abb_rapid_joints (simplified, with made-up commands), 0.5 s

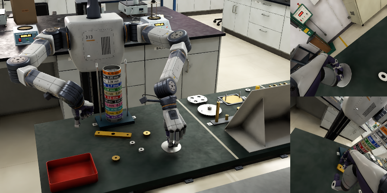R joints 83 31 -88 68 120 -103 -113, 533 -174 93, -2 1 -100, -89 45 2, 22, tips 17 21 106, 17 73 108, 6 44 74, -10 40 66, -22 39 60. L joints 94 22 -116 64 72 -44 56, 746 151 52, 0 0 -100, -100 0 0, 7, tips 15 -36 124, 24 -56 125, 6 -59 125, -10 -40 63, -21 -39 57. Torso joints 599. Base. Camera 1772 -300 800, -85 29 -43, 32 95 -1
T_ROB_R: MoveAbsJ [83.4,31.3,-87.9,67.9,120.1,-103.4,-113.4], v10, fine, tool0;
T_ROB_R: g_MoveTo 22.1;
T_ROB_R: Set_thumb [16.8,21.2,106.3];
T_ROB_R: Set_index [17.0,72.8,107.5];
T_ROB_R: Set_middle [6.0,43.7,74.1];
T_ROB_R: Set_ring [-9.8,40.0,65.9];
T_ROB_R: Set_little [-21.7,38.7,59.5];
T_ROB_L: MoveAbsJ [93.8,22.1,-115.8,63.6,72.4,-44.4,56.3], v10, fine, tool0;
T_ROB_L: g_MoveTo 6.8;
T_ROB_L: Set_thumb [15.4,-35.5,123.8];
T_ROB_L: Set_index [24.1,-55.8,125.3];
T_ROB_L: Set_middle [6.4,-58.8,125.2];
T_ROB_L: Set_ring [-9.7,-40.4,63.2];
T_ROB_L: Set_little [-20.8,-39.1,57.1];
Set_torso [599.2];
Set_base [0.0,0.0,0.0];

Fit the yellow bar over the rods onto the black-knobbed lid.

T_ROB_R: MoveAbsJ [83.6,16.7,-86.9,62.4,120.9,-99.3,-105.1], v300, fine, tool0;
T_ROB_R: g_MoveTo 22.5;
T_ROB_R: Set_thumb [16.8,20.8,106.7];
T_ROB_R: Set_index [17.0,73.0,107.6];
T_ROB_R: Set_middle [6.1,43.7,74.5];
T_ROB_R: Set_ring [-9.8,40.1,66.0];
T_ROB_R: Set_little [-21.5,38.6,59.6];
T_ROB_L: MoveAbsJ [108.8,25.6,-113.9,81.7,75.9,-57.5,63.9], v300, fine, tool0;
T_ROB_L: g_MoveTo 0.0;
T_ROB_L: Set_thumb [16.4,-51.4,118.9];
T_ROB_L: Set_index [22.2,-47.5,122.3];
T_ROB_L: Set_middle [5.3,-49.7,121.2];
T_ROB_L: Set_ring [-9.7,-40.4,58.6];
T_ROB_L: Set_little [-20.8,-39.9,53.6];
Set_base [0.0,0.1,0.0];
